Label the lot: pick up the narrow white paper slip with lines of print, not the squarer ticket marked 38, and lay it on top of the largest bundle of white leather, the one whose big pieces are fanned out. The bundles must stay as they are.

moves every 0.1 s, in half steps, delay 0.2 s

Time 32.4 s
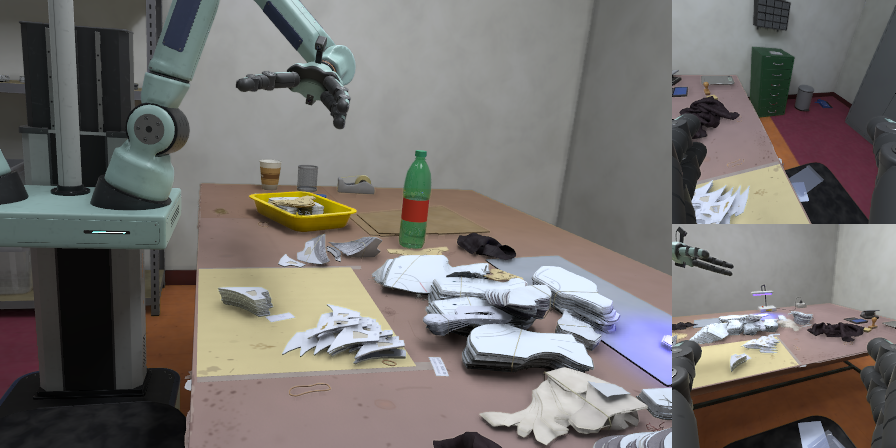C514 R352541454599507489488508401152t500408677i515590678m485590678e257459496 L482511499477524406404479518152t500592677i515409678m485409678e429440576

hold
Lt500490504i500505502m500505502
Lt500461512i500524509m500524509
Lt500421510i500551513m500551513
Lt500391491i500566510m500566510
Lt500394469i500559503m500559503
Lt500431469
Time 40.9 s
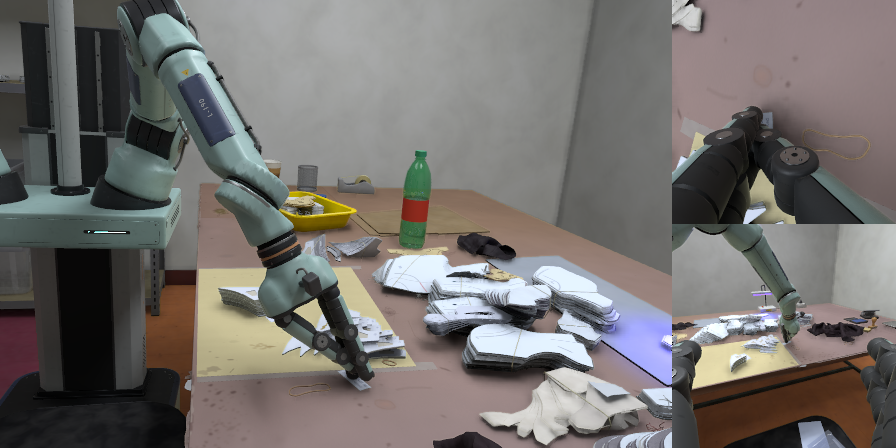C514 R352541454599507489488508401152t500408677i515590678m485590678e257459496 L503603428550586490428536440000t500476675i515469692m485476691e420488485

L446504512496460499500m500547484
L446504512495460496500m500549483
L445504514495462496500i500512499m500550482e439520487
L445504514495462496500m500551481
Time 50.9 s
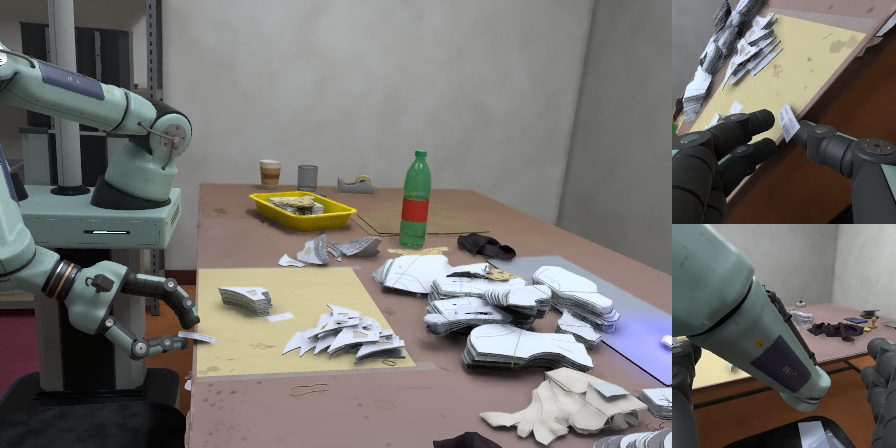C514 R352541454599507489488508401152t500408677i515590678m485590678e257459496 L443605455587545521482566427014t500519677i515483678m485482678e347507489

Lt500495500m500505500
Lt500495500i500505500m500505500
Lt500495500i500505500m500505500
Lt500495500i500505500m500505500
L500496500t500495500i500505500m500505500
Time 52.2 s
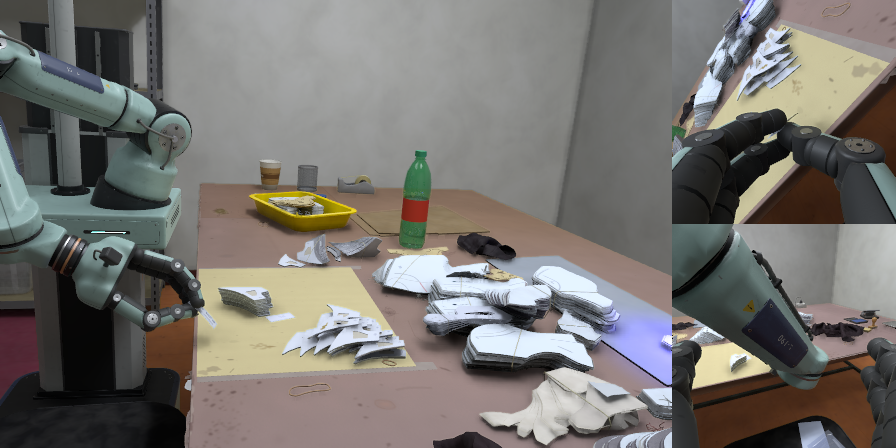C514 R352541454599507489488508401152t500408677i515590678m485590678e257459496 L448592457587546520482566427000t500505675i515493677m485496676e347500493

hold
hold
hold
L508488507
L520476517499502502500
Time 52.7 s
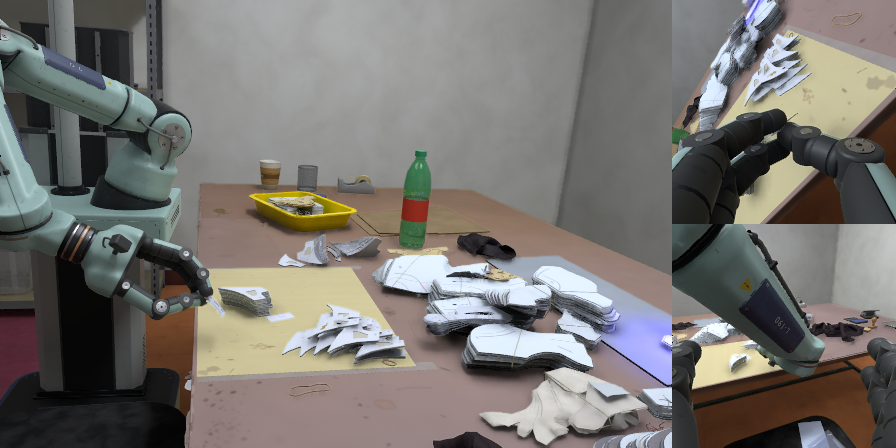C514 R352541454599507489488508401152t500408677i515590678m485590678e257459496 L449590457587545521482566427000t500505675i515493677m485496676e347498493

L536466531
L551460544501504504500
L565460554501504504500
L574462564500504506500e517464512
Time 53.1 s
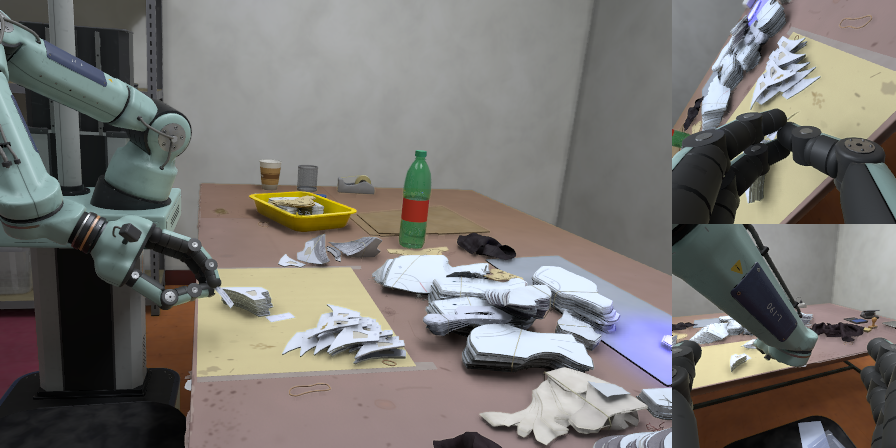C514 R352541454599507489488508401152t500408677i515590678m485590678e257459496 L455584461586546519481566427000t500505675i515493677m485496676e349491496

L579468567500504506500e508482507
L581472568501504504500e511492499
L581476568501504504500e518498491
L583480569501504504500e526500483
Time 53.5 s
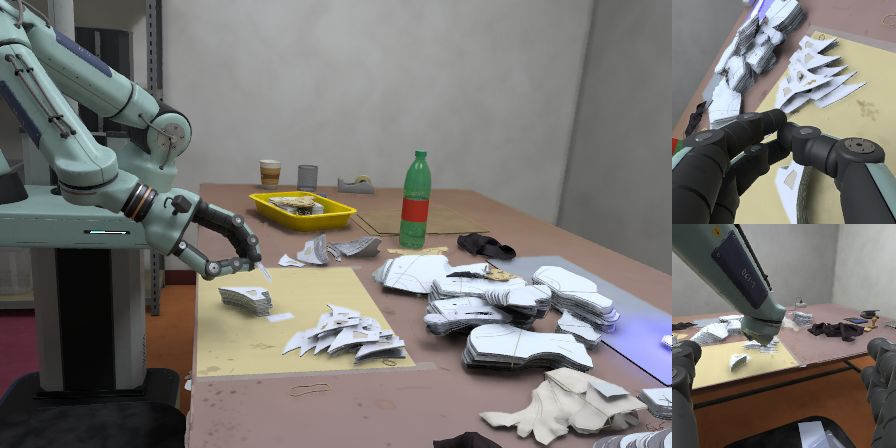C514 R352541454599507489488508401152t500408677i515590678m485590678e257459496 L473576476585551516475565429000t500505675i515493677m485496676e352486497

L584484571501504504500
L582490570501504504500
L582492570500504506500
L583494569500506506500
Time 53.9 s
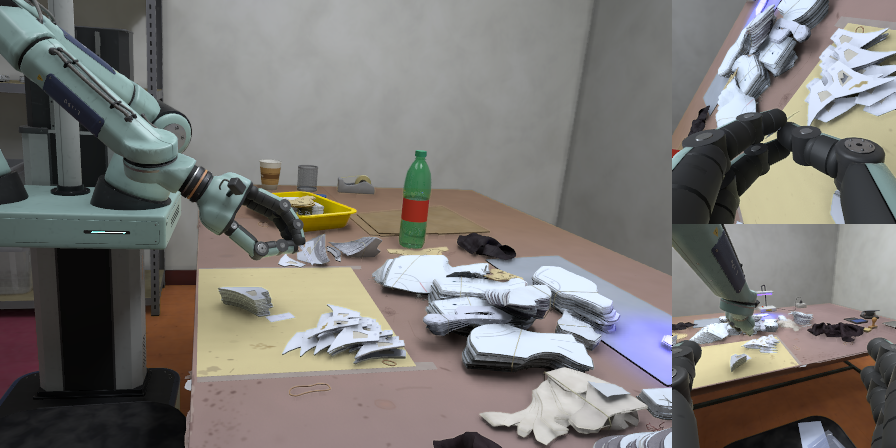C514 R352541454599507489488508401152t500408677i515590678m485590678e257459496 L491573491583554514470565430000t500505675i515493677m485496676e361485492

L584496571501506504500
L584500571501504504500
L583502569499504504500
L582504570499504504500
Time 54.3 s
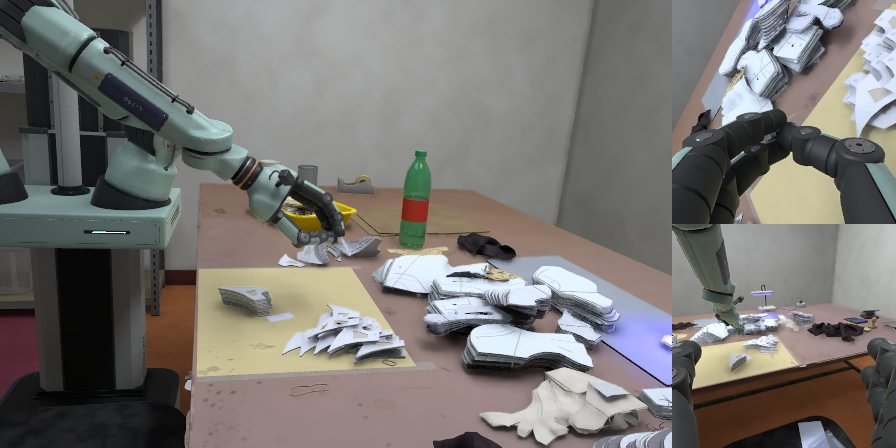C514 R352541454599507489488508401152t500408677i515590678m485590678e257459496 L509573506581558512465563431000t500505675i515494677m485496676e378486486

L582508570501506504500
L582510570500506506500
L583514569500504506500
L583518569501504504500e623514508
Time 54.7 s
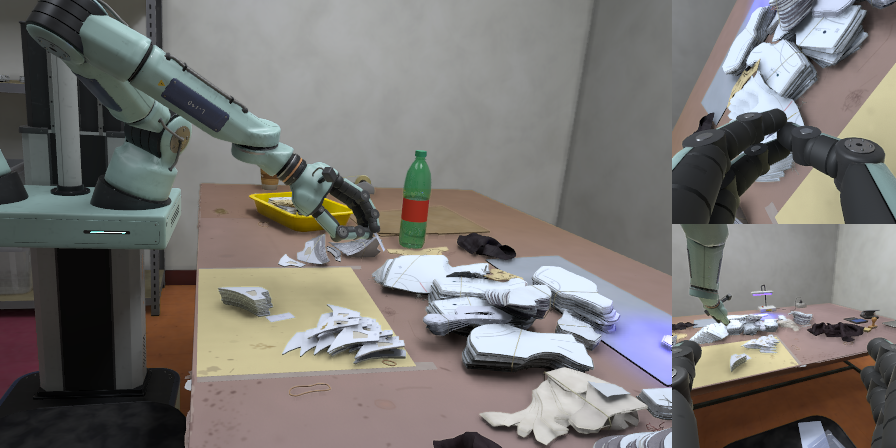C514 R352541454599507489488508401152t500408677i515590678m485590678e257459496 L524574519579561509460562432000t500505675i515494677m485496677e402488482

L579524567501504504500e620524511
L574530564499504504500e614524518
L561532551499504504500e596524520
L546532540501504504500e575526515
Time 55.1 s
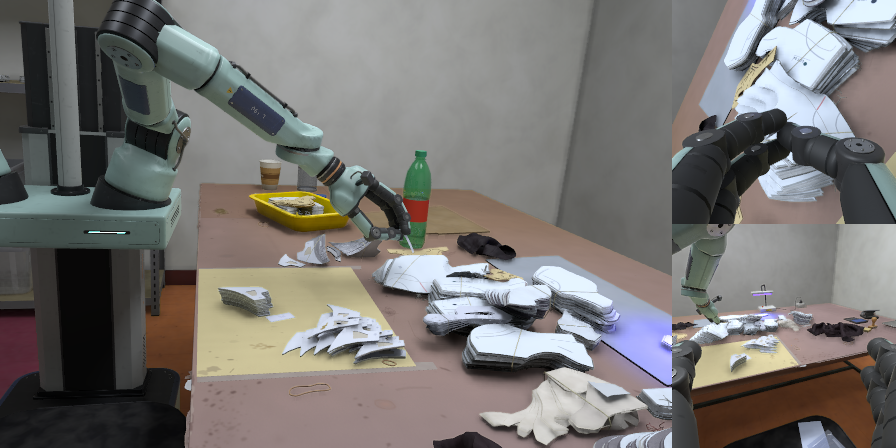C514 R352541454599507489488508401152t500408677i515590678m485590678e257459496 L543580535577564507456560434000t500505675i515494677m485496677e428491485

L530526524
L516520516
L506518506
L502516501
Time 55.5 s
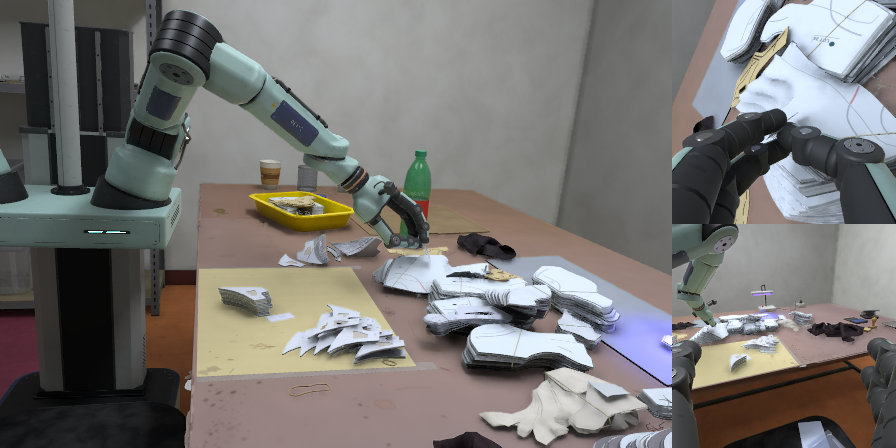C514 R352541454599507489488508401152t500408677i515590678m485590678e257458496 L551585541575566506453560435000t500505675i515494677m485496677e440496488

L500512500
L500508500
hold
L498502499
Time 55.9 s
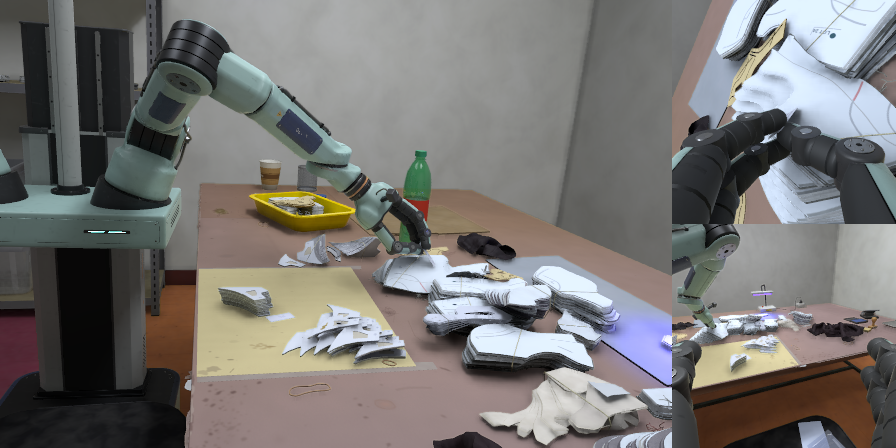C514 R352541454599507489488508401152t500408677i515590678m485590678e257459496 L551588541575565506453560435000t500505675i515494677m485496677e441498487

hold
hold
hold
Lt500490494i500509495m500507496
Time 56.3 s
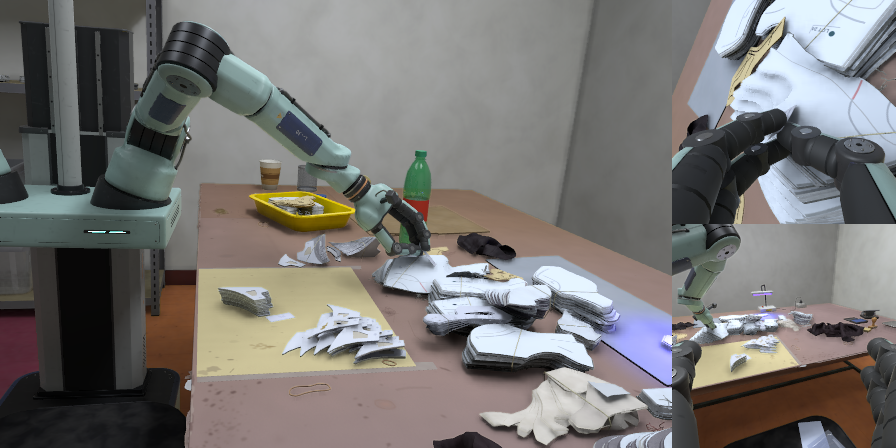C514 R352541454599507489488508401152t500408677i515590678m485590678e257459496 L551588541575565506453560435000t500505675i515494677m485495677e441498487

Lt500502499i500500499m500497500
Lt500510502i500493501m500491502
Lt500512502i500491501m500491501
Lt500512502i500491501
Lt500505501i500496501
Lt500501500
Lt500498500i500501500
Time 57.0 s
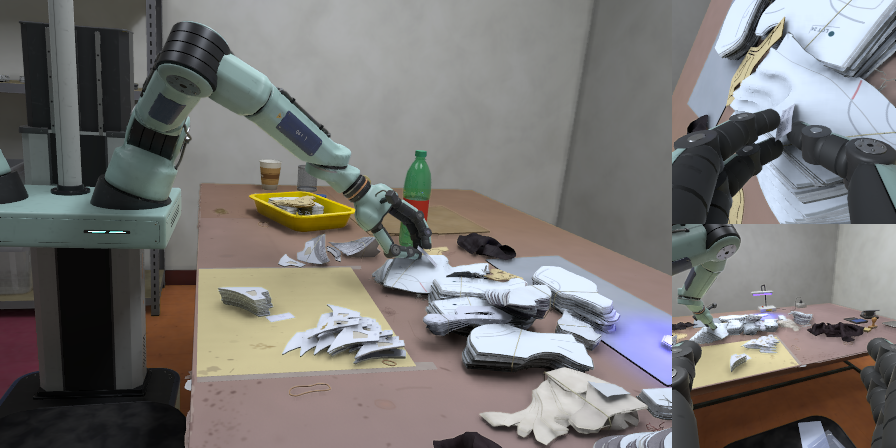C514 R352541454599507489488508401152t500408677i515590678m485590678e257459496 L551588541575565506453560435010t500518677i515485678m485486678e441498487

L494498498
L487498496
L479496493e481496494
L475494492e476498490
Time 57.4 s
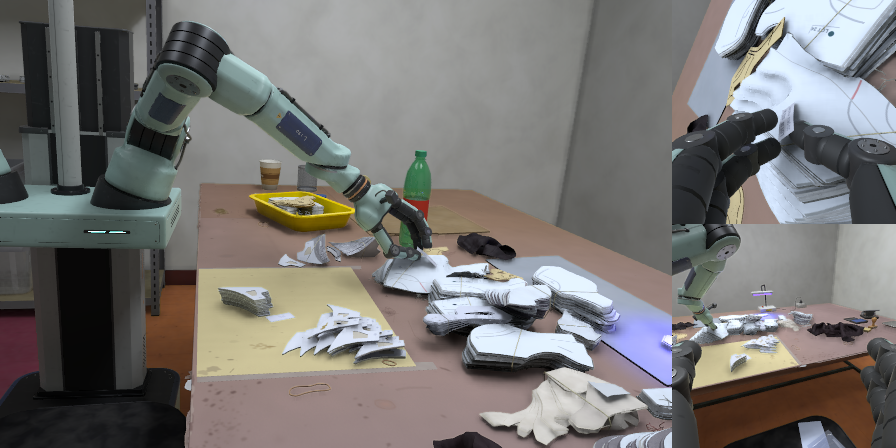C514 R352541454599507489488508401152t500408677i515590678m485590678e257459496 L550588541575565506453560435008t500516677i515485678m485486678e439498486

L470494488e470494490
L466492487499500502500e467488492
L463486486500502506500
L464482488499504508500
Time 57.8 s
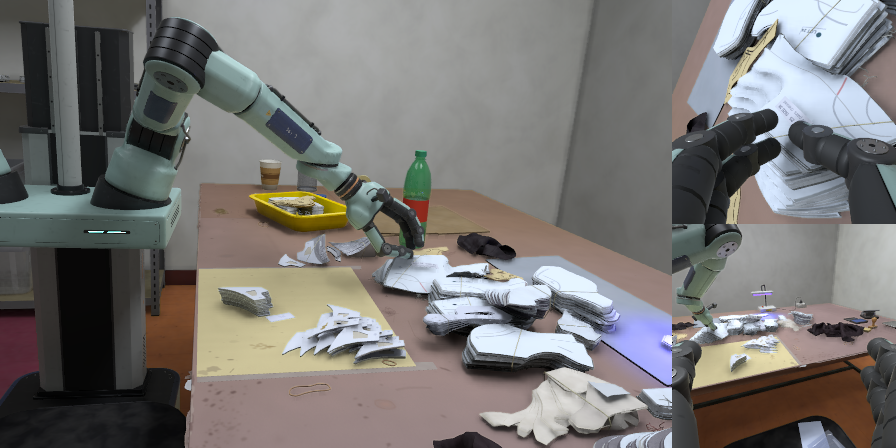C514 R352541454599507489488508401152t500408677i515590678m485590678e257459496 L543587539575566506453559435008t500516677i515485678m485486678e433496485

L477488495e490446524
Le505450531
L501500498e512456533
Le513458531
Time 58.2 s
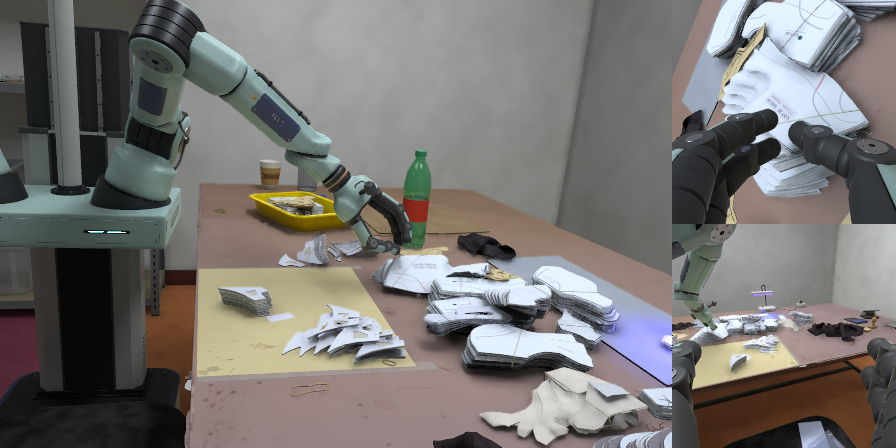C514 R352541454599507489488508401152t500408677i515590678m485590678e257459496 L538584537573568504450558436008t500516677i515485678m485486678e431486489

Le515460532
Le515464532
Le513468531
Le513470531
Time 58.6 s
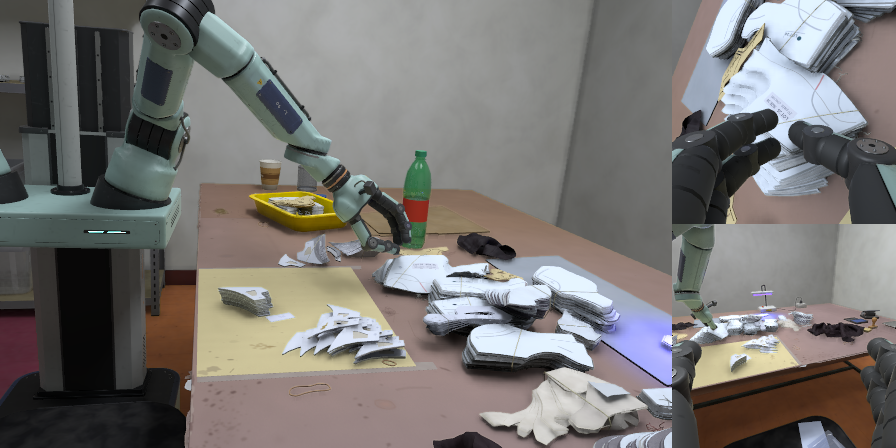C514 R352541454599507489488508401152t500408677i515590678m485590678e257459496 L538585537573568504450558436008t500516677i515485678m485486678e434478495

Le513470531
Le513472531
Le513474531
Le511476531
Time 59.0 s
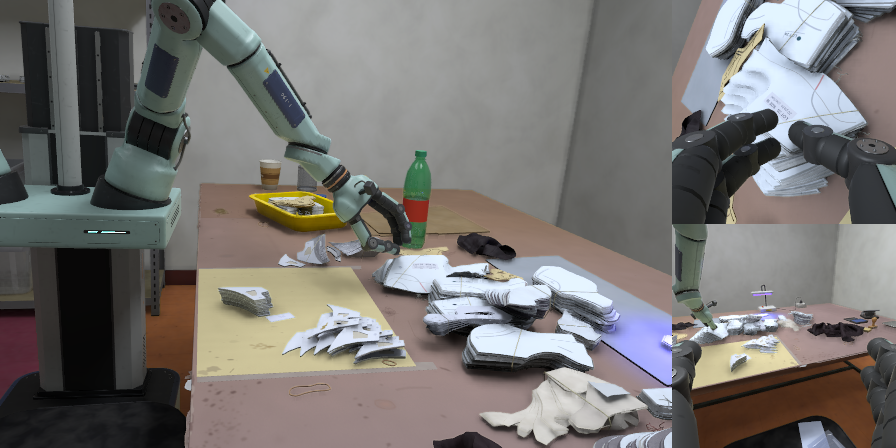C514 R352541454599507489488508401152t500408677i515590678m485590678e257459496 L538585537573568504450558435008t500516677i515485678m485486678e436472502

Le512478529
Lt500501500m500499501e512478529
L489482496500502506500t500504500i500496500m500496501
L468454488500506515500t500508500i500493500m500492500
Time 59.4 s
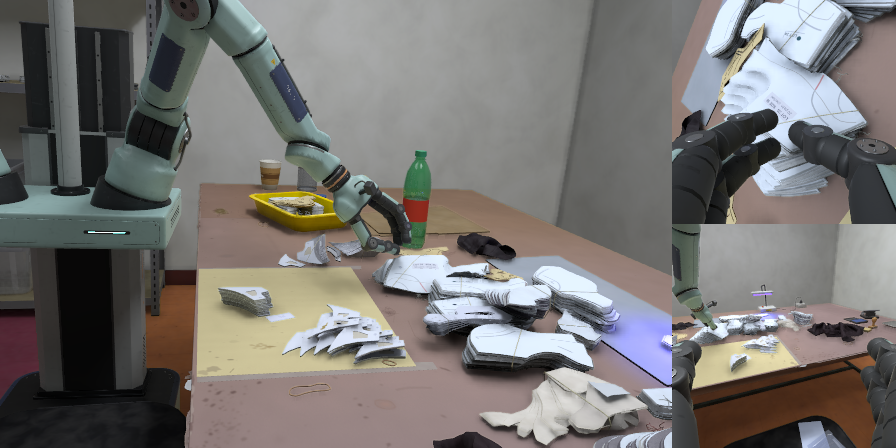C514 R352541454599507489488508401152t500408677i515590678m485590678e257459496 L538585537573568504450558435008t500516677i515485678m485486678e439467508

L459438485498506518500t500510500i500490500m500490500
L466440489499506516500t500511500i500488500m500488500
L475444492501506517500t500511500i500488500m500488500
L481448494501506515500t500512500i500488500m500488500
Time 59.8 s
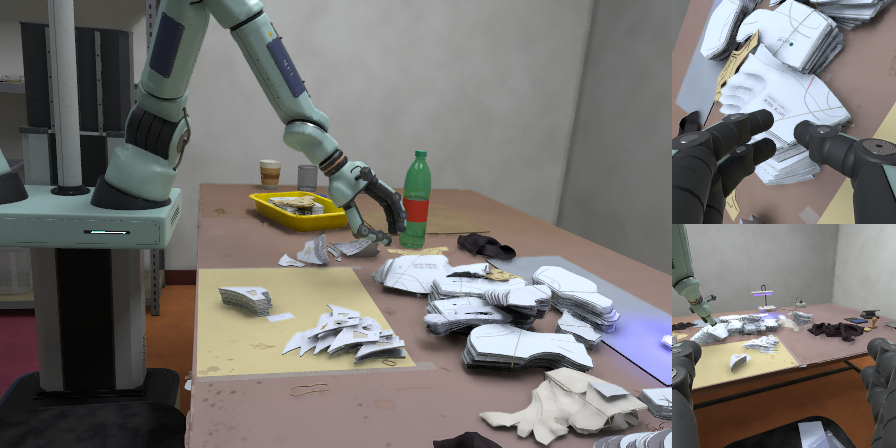C514 R352541454599507489488508401152t500408677i515590678m485590678e257459496 L532575535566575501442552437024t500524677i515478678m485478678e431452525

L483450495500504513500t500512500i500488500m500488500
L487456496501504511500t500512500i500488500m500488500
L491464495499502510500t500511500i500488500m500488500
L494474498500502506500t500508500
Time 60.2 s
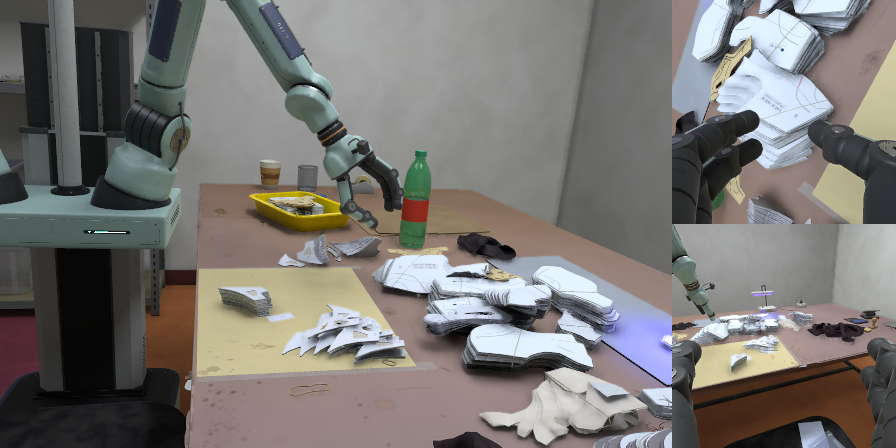C514 R352541454599507489488508401152t500408677i515590678m485590678e257459496 L527564533557582499434545440056t500540677i515462678m485462678e426443543

hold
L498496499
L500500500
L500500500499500502500
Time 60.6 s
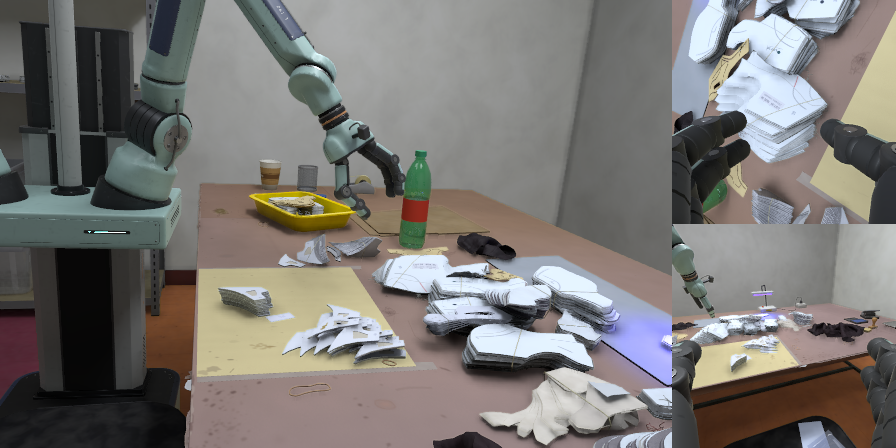C514 R352541454599507489488508401152t500408677i515590678m485590678e257459496 L526560533555584498432543441071t500548677i515454678m485454678e425441548

hold
hold
hold
hold
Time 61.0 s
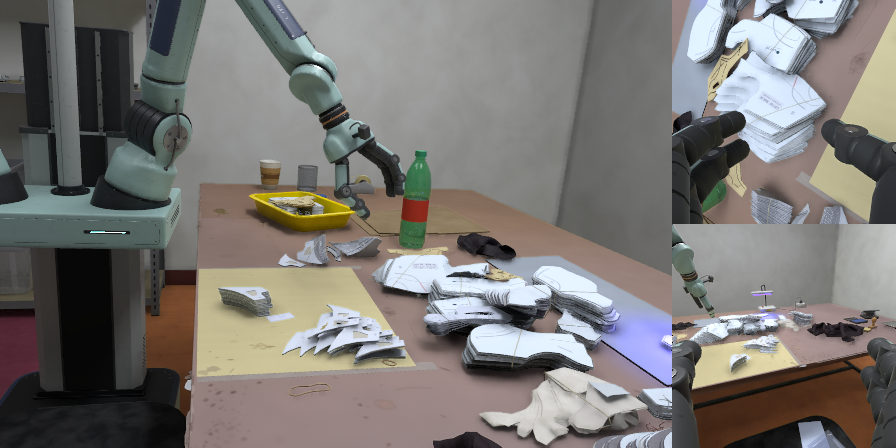C514 R352541454599507489488508401152t500408677i515590678m485590678e257459496 L526561533554584498432543441071t500548677i515454678m485454678e426441549

hold
hold
hold
hold
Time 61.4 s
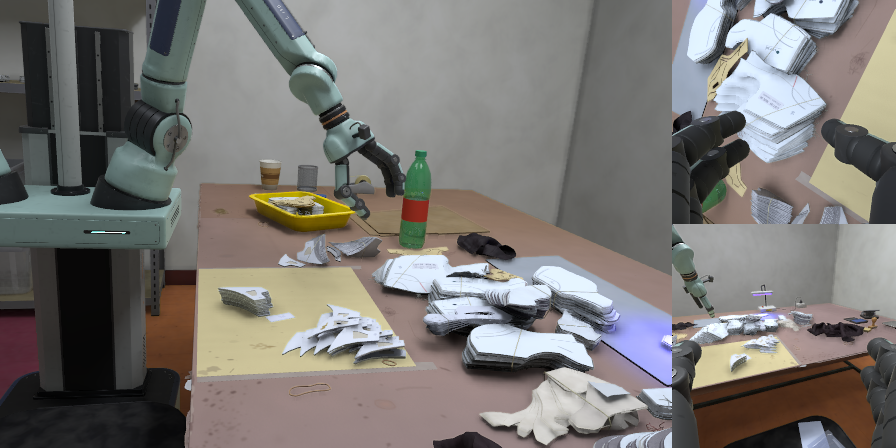C514 R352541454599507489488508401152t500408677i515590678m485590678e257459496 L526560533554584498432543441071t500548677i515454678m485454678e426441549

hold
hold
hold
hold
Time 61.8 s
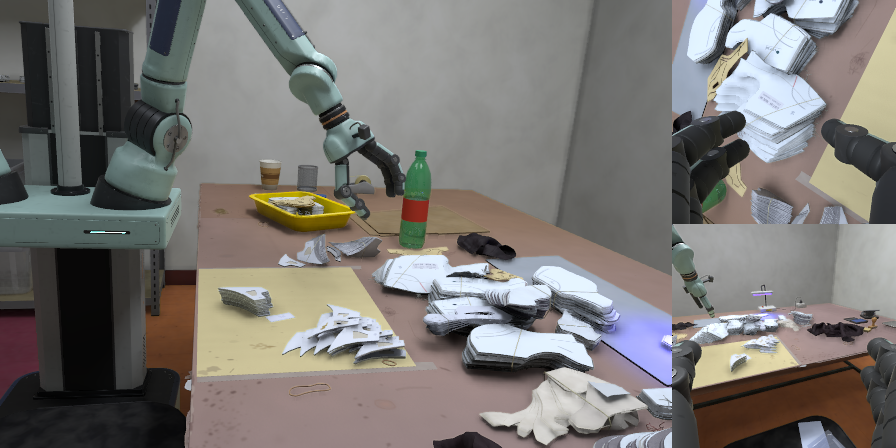C514 R352541454599507489488508401152t500408677i515590678m485590678e257459496 L526560533554584498432543441071t500548677i515454678m485454678e426441549

done
